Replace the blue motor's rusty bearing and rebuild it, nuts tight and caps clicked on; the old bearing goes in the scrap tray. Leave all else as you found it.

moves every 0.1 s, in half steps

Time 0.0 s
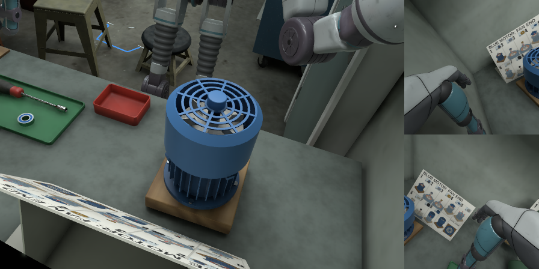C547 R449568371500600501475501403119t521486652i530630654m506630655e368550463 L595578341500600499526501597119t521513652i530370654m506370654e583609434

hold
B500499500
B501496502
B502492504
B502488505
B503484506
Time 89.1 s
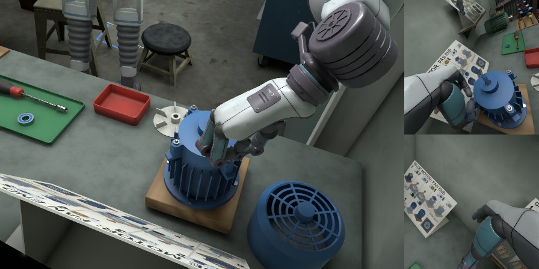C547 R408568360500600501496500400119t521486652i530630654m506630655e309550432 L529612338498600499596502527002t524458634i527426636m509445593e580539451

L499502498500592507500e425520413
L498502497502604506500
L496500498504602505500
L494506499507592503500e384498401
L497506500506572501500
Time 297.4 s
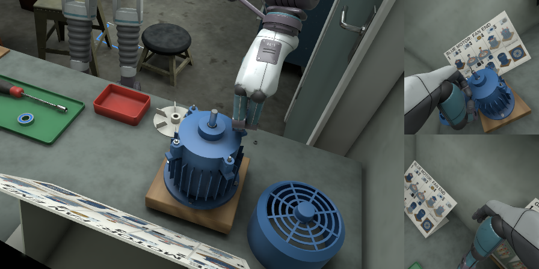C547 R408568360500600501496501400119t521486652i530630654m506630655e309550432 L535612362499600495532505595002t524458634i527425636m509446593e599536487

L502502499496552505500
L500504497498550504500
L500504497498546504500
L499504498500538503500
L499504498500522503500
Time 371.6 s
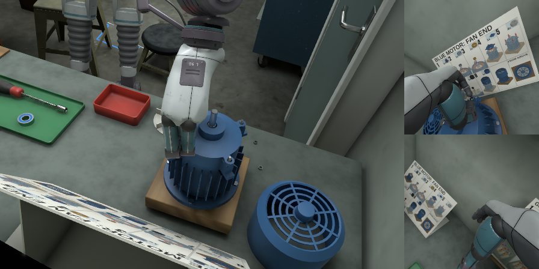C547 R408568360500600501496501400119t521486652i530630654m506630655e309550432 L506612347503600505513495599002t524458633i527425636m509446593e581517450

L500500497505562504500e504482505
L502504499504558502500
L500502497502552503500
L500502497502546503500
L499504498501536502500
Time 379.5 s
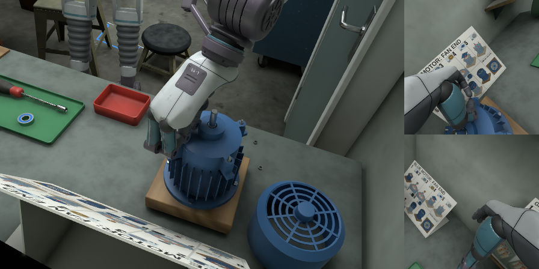C547 R408568360500600501496501400119t521486652i530630654m506630655e309550432 L506613346505600506562492578001t525457633i527426636m509446593e580515449

L506504498t499495500i501505500
L506506498i501505500
Lt499496500i500501499
L503504500500498500500t500501500i500502499
L503504500500490500500t500498498i501505497m500500498
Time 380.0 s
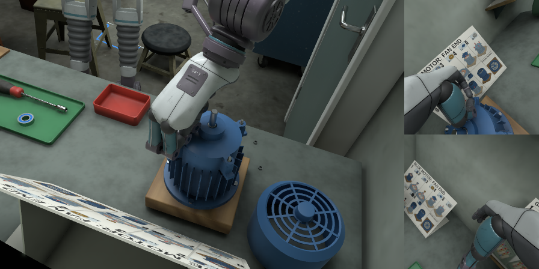C547 R408568360500600501496501400119t521486652i530630654m506630655e309550432 L506613346505600506561492579000t524453633i527428636m509446593e580515449

L503504500500476500500t501495496i502508496m500501496
L504504502498460501500t501493496i502509495
L504502502498450501500i501509496m500500496
L502502503497446500500m500500496
L502502503496440501500m500500496
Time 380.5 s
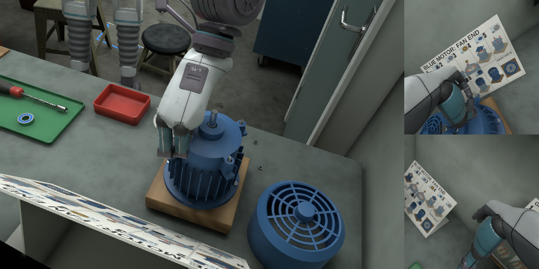C547 R408568360500600501496501400119t521486652i530630654m506630655e309550432 L506613346502600506524494597000t525453633i527429636m509446587e581514450

L502502503494434499500m500500496
L501502502494432499500
L501502502493428497500m500500496e479510471
L498502501492416496500
L498502501492404496500m500500497e447510437
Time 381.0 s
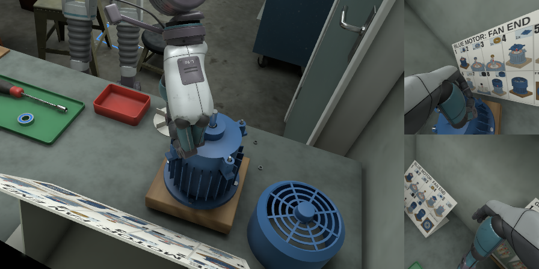C547 R408568360500600501496501400119t521486652i530630654m506630655e309550432 L506613347499600500455499589000t525454633i527429636m509446581e577518444

L497502500493394493500m500499498
L496502498495388489500e409516408
L493502497497396490500m500498498
L494502495500412490500e418522434
L496502495501434492500e435518451
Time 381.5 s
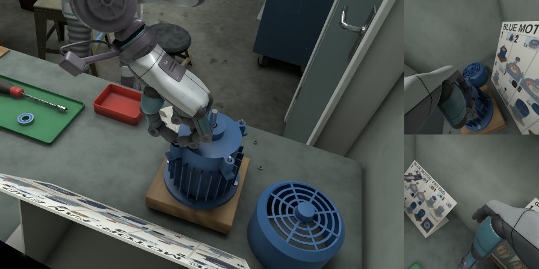C547 R408568360500600500496500400119t521486652i530630654m506630655e309550432 L506613347506600498402506519000t523454633i527430636m509444578e558522426

L496502495501452494500
L498504497500474497500
L498502497502492499500
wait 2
Lt501495498i501504498
Lt500499500i500501500
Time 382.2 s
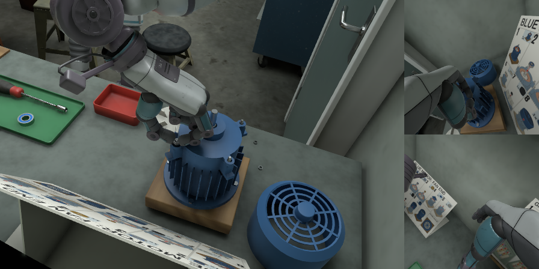C547 R408568360500600501496501400119t521486652i530630654m506630655e309550432 L505613347508600500400508503000t523454633i527430636m509444578e552525421

Lt500501500i500499500
hold
Lt500502500i500499500
L500502500t500502500i500498500
Lt500503500i499497500
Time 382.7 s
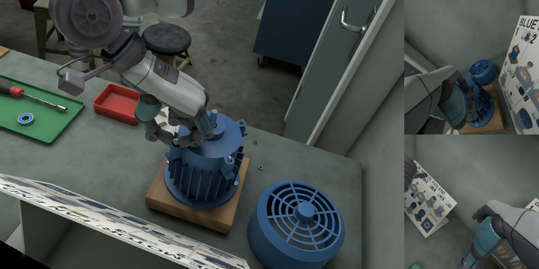C547 R408568360500600501496501400119t521486652i530630654m506630655e309550432 L505613346508600500400508504000t523456633i527428636m509444578e552525421

Lt500502500m500500501
Lt501501500m500501506
Li500499499m500500507
L500500500500502500500i500500499m500500507
L500500500500508500500m500500507
